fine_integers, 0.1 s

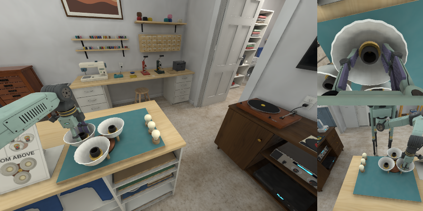R 738 217 97, 0 -1 -100, 99 -16 0, 56. Base. Camera 240 -30 528, 79 -29 -54, -34 -94 0
73808,21672,9735,23850,20344,-13,5649,0,0,0

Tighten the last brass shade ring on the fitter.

73801,21667,9760,23726,20506,30,5652,-9,7,0
